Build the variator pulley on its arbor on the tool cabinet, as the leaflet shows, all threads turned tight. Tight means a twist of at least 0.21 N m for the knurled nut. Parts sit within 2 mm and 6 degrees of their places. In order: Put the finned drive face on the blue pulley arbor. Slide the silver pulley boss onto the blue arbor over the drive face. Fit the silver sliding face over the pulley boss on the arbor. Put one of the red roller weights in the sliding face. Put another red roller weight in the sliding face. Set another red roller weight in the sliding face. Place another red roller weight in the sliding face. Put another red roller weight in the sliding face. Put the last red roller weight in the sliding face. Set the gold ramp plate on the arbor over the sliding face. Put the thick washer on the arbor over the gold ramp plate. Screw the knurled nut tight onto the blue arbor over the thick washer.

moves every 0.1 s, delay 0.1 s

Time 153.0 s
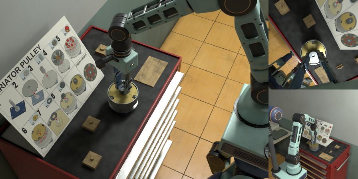C552 R487749447500600500434500575030e562635429

R502500500499554499500
R502500500499554499500
R502500500499555499500
R502500499499555499500
R502501499498555499500
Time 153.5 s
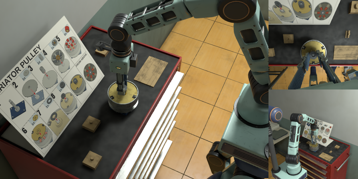C552 R487749447500600501531499595030e561635423

R502501499498556500500
R502501499499555500500
R502501498499554500500
R502501498499555500500e497502487
R502501498499554500500
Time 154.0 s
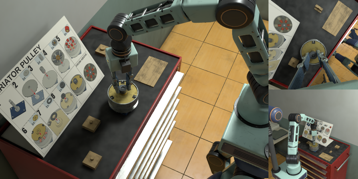C552 R487749447500600501597500522030e559636418

R501501498499553500500
R501501498499544500500
R501501498499532500500
R501501498499526500500
R500501498499524499500
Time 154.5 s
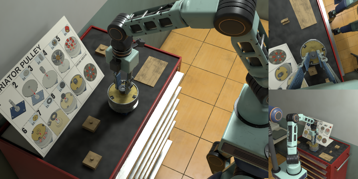C552 R488749447500600500581500441030e558637412

R500501498499523499500
R500501498499523499500
R500501499499523500500
R500501499499522500500
R500501499499518499500
